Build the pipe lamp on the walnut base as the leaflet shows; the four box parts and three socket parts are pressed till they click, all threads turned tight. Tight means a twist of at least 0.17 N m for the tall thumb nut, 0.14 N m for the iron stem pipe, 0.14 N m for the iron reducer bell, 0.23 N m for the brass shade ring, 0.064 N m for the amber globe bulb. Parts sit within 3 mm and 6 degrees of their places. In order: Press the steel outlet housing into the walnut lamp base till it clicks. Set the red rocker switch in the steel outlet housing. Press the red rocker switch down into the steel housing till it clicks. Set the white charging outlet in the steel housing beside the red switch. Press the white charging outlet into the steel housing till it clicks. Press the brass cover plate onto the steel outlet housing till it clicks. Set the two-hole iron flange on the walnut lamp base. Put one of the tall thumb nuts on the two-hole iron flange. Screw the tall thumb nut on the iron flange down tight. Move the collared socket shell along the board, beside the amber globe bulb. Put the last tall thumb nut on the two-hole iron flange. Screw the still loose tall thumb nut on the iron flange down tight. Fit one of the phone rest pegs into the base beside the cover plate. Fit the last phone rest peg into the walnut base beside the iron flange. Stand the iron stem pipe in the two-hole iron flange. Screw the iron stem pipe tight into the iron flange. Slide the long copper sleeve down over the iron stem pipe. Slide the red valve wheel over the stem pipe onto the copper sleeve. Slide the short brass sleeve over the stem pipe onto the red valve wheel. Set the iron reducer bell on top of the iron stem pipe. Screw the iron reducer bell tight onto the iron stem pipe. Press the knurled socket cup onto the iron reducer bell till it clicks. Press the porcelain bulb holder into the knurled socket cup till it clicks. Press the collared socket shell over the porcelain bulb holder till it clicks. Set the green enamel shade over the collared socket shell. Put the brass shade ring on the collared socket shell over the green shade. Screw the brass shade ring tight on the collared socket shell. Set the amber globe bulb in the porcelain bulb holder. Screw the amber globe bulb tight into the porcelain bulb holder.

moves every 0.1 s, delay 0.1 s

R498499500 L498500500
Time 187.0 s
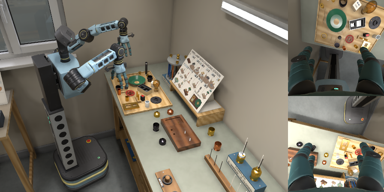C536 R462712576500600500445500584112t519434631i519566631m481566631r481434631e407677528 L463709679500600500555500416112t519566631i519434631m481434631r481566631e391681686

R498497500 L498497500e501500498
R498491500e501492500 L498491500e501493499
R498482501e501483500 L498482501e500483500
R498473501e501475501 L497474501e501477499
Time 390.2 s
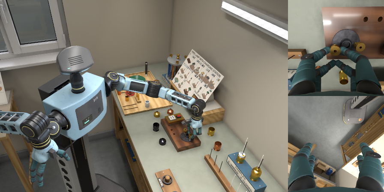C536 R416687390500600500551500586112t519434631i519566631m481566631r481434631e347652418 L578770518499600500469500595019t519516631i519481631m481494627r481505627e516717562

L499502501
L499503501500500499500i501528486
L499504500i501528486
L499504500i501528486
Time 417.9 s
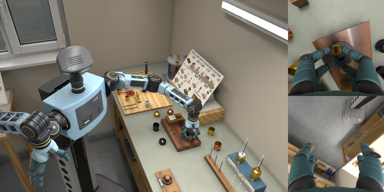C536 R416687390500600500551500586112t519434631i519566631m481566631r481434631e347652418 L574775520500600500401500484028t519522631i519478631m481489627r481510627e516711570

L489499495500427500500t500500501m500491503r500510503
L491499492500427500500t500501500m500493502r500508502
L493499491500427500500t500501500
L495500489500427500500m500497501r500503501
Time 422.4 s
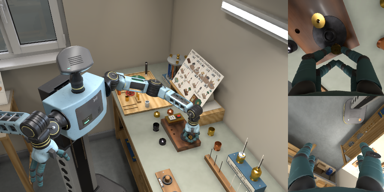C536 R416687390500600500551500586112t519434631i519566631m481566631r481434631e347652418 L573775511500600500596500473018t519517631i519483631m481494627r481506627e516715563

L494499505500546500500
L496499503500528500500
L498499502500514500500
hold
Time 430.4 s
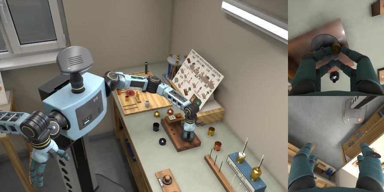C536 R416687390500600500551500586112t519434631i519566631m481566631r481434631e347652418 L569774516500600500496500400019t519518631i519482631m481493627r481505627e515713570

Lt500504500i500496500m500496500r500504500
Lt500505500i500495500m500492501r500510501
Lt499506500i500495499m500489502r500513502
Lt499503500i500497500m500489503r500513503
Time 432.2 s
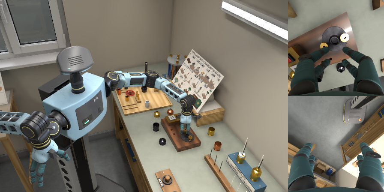C536 R416687390500600500551500586112t519434631i519566631m481566631r481434631e347652418 L562765528501600500489501401031t519523631i519476631m481477631r481523631e508707588

L453496567500510501500
L453497568500511502500
L453498568500511501500
L452499568500512501500
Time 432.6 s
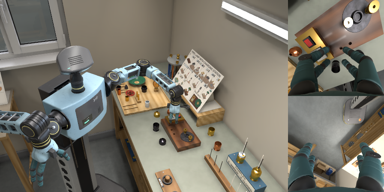C536 R416687390500600500551500586112t519434631i519566631m481566631r481434631e347652418 L549764547502600500479500402031t519523631i519476631m481477631r481523631e496699603

L452500568500512501500e437455530
L452500568500512501500e435457522
L452500568500512501500e434462515
L453500568500511501500
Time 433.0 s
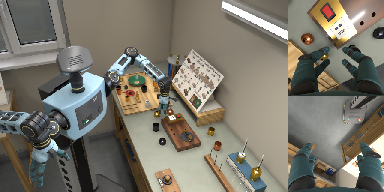C536 R416687390500600500551500586112t519434631i519566631m481566631r481434631e347652417 L533764569501600500466500406031t519523631i519476631m481477631r481523631e476684614

L453500568500511501500
L453500568500512501500
L453500568501512501500e443480494
L453500567501511501500e446487492
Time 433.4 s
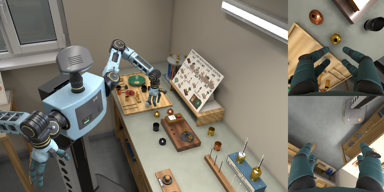C536 R416687390500600500551500586112t519434631i519566631m481566631r481434631e347652417 L516764594501600499452500412031t519523631i519476631m481477631r481523631e450671615

L454500567501511501500e450493491
L455501564500510501500e459493490
L459501558500509501500e488469483
L463501552500508501500e516451478
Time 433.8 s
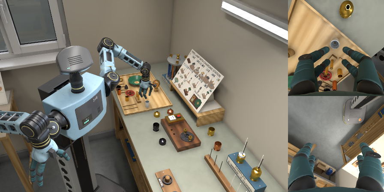C536 R415687390500600500551500586112t519434631i519566631m481566631r481434631e347652417 L501764616501600499441500419031t519523631i519476631m481477631r481523631e436667611

L468499548501507500500e530451478
L473499544502506500500e524468484
L476499538502504500500e512486492
L479501531501503500500e503497498
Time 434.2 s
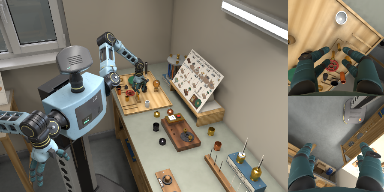C536 R416687390500600500551500586112t519434631i519566631m481566631r481434631e347652417 L490764631500600499435500424031t519523631i519476631m481477631r481523631e443655606

L485504521
L491507512
L497507505
hold
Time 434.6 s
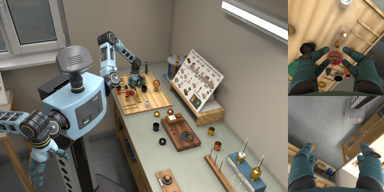C536 R415687391500600500551500586112t519434631i519566631m481566631r481434631e347652417 L486765638501600499434500425031t519523631i519476631m481477631r481523631e443655606

hold
L500500499
hold
L499499499500501500500
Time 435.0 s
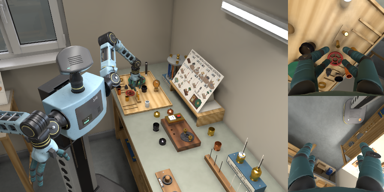C536 R416687390500600500551500586112t519434631i519566631m481566631r481434631e347652417 L486767638500600500434500425031t519523631i519476631m481477631r481523631e444656607

hold
L500501499t500499500i500501500r500499500
L499507498t500494499i500510498m500509498r500491498
L497513498t500497500i500504500m500503500r500497500
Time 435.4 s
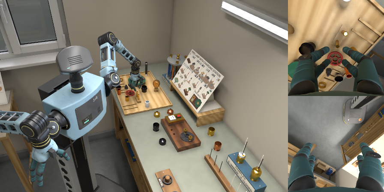C536 R415687390500600500551500586112t519434631i519566631m481566631r481434631e347652417 L485767638500600500433500426028t519522631i519478631m481478631r481522631e444656607

L497519497501500500500t500492498i500513496m500513496r500488497
L497521498t500500501i500501500m500501500r500500501
L498521498i500497501m500498501r500502501
L499517499
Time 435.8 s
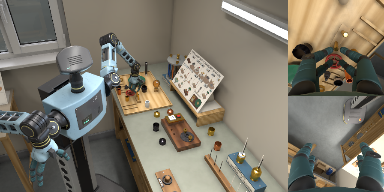C536 R415687391500600500551500586112t519434631i519566631m481566631r481434631e347652417 L484774638500600500433500426018t519519631i519484630m481484630r481517630e446659609

L500512499
L500507499
hold
Lm500499500
